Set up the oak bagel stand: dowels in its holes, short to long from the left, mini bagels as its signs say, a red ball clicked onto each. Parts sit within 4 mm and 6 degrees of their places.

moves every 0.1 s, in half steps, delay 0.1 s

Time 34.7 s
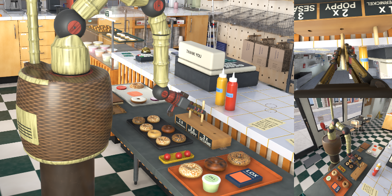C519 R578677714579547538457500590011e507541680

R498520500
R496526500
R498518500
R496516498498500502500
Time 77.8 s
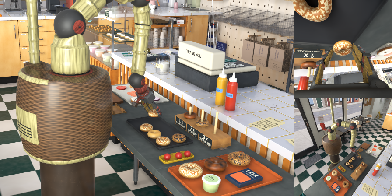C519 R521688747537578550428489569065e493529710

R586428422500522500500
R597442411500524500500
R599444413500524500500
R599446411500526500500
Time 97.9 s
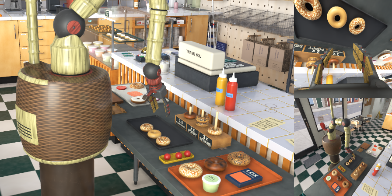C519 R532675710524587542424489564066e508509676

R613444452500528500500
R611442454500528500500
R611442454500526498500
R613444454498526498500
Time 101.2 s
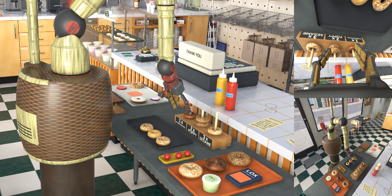C519 R549670706535584541433492574080e509509671

R378546541505478494500
R384544539505480494500
R392542536504480496500
R409534530502482496500
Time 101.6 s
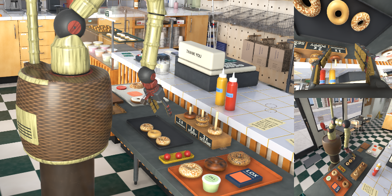C519 R522681715532581548422494562080e505522686

R428528523502486498500
R448520515502490498500
R467510509
R484504502502496500500
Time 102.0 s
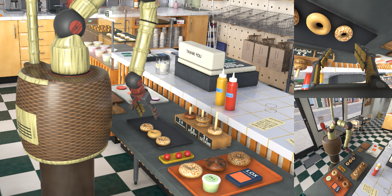C519 R510687720529580552417495555080e502528693

Re520508518
hold
Re517502516
Re515502513
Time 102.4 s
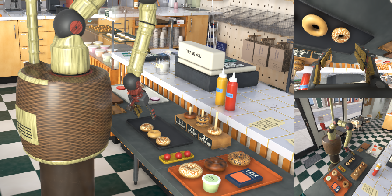C519 R508687720528580553416495554080e502529694

Re513502513
Re509502511
Re509502511
R500500498
R500520496
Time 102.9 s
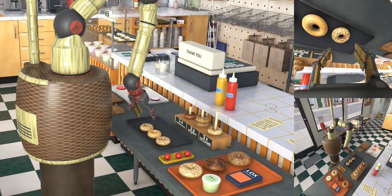C519 R508687720528580553416495554080e502529694

R501544494500502500500
R501554494
R502552496
R500540498
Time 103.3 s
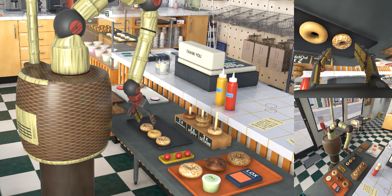C519 R508696720529580552416495554080e504537695

R498530498
R498514498
hold
hold
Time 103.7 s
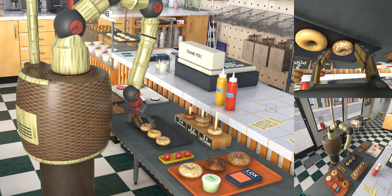C519 R508702720529580553416495554080e505545696

R498498498498500500485
hold
R500496500500500500500
hold
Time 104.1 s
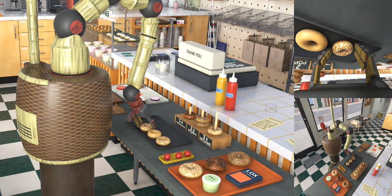C519 R508702720529580552416495554080e505545696

hold
R498498498
hold
R498498498
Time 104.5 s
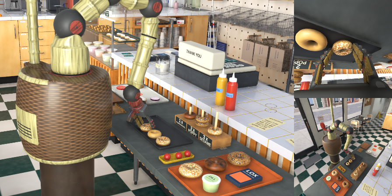C519 R508702720529580552416495554067e505545696

hold
hold
hold
hold
R498474498
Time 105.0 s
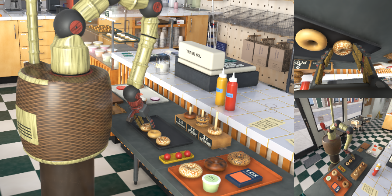C519 R508702720529580552416495554066e505545696

R500446498
R517416494500504500500
R536404483500510500500
R569408470500520500500
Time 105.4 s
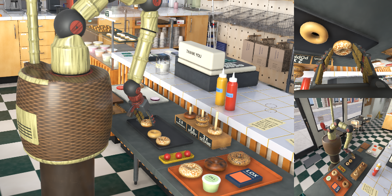C519 R510691719530580551417495556065e504529692

R594424461500528500500
R611438454500532500500
R617442453500532500500
R617444451500534500500
